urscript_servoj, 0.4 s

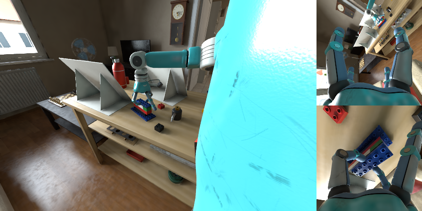R joints 26 60 -29 89 64 -88 -52, 436 -460 66, 1 -1 -100, 30 95 0, 27, tips 0 -20 110, 96 0 109, 0 20 110, -98 0 107. L joints 26 48 17 101 -60 92 -150, 420 310 407, 13 -96 -26, -96 -7 -26, 126, tips 0 73 123, 73 0 123, 0 -73 123, -73 0 123. Torso joints 481. Base. Head -60 30. Camera 122 -78 339, 44 -75 -50, -86 -51 0
servoj([0.4486, 1.0460, -0.4994, 1.5585, 1.1116, -1.5277, -0.9066]) # right
rq_move(201) # right
set_thumb([0.000, -0.020, 0.110]) # right
set_index([0.096, 0.000, 0.109]) # right
set_middle([0.000, 0.020, 0.110]) # right
set_ring([-0.098, 0.000, 0.107]) # right
servoj([0.4573, 0.8419, 0.3040, 1.7550, -1.0431, 1.6028, -2.6167]) # left
rq_move(0) # left
set_thumb([0.000, 0.073, 0.123]) # left
set_index([0.073, 0.000, 0.123]) # left
set_middle([0.000, -0.073, 0.123]) # left
set_ring([-0.073, 0.000, 0.123]) # left
set_torso([0.481])
set_base([0.000, 0.000, 0.0000])
set_head([-1.0412, 0.5280])

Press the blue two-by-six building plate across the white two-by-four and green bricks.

servoj([0.4460, 1.0380, -0.5048, 1.5434, 1.1058, -1.5157, -0.9154]) # right
rq_move(230) # right
set_thumb([0.000, -0.004, 0.100]) # right
set_index([0.098, 0.000, 0.108]) # right
set_middle([0.000, -0.003, 0.093]) # right
servoj([0.4600, 0.8416, 0.3012, 1.7532, -1.0447, 1.6022, -2.6163]) # left
set_head([-1.0395, 0.5276])
